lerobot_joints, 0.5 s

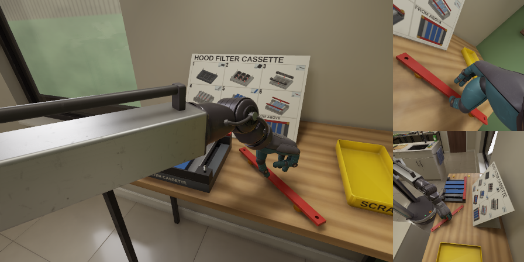R joints 47 83 257 -17 -43 21, 620 -642 48, 0 -10 -99, 50 -86 9, 34, tips 15 23 122, 23 72 123, 6 72 122, -8 31 78, -18 32 69. Torso joints 710. Base. Camera 171 -512 425, 85 13 -50, 12 -99 -6
{"j1.pos": 46.6, "j2.pos": 82.9, "j3.pos": 256.8, "j4.pos": -16.6, "j5.pos": -43.1, "j6.pos": 20.7, "grip.pos": 36, "thumb_x.pos": 15.0, "thumb_y.pos": 23.3, "thumb_z.pos": 121.9, "index_x.pos": 23.4, "index_y.pos": 71.6, "index_z.pos": 123.1, "middle_x.pos": 5.9, "middle_y.pos": 72.5, "middle_z.pos": 122.4, "ring_x.pos": -8.4, "ring_y.pos": 30.9, "ring_z.pos": 77.5, "little_x.pos": -18.1, "little_y.pos": 32.0, "little_z.pos": 69.2, "t1.pos": 709.5, "forward.pos": 0.0, "left.pos": 0.0, "turn_left.pos": 0.0}

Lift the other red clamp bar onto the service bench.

{"j1.pos": 45.9, "j2.pos": 87.8, "j3.pos": 246.8, "j4.pos": -4.8, "j5.pos": -46.7, "j6.pos": 4.3, "grip.pos": 36, "thumb_x.pos": 15.4, "thumb_y.pos": 23.1, "thumb_z.pos": 122.3, "index_x.pos": 23.4, "index_y.pos": 72.0, "index_z.pos": 123.0, "middle_x.pos": 5.9, "middle_y.pos": 72.0, "middle_z.pos": 123.2, "ring_x.pos": -8.4, "ring_y.pos": 31.9, "ring_z.pos": 77.6, "little_x.pos": -18.1, "little_y.pos": 32.0, "little_z.pos": 71.2, "t1.pos": 709.5, "forward.pos": 0.0, "left.pos": 0.1, "turn_left.pos": 0.0}
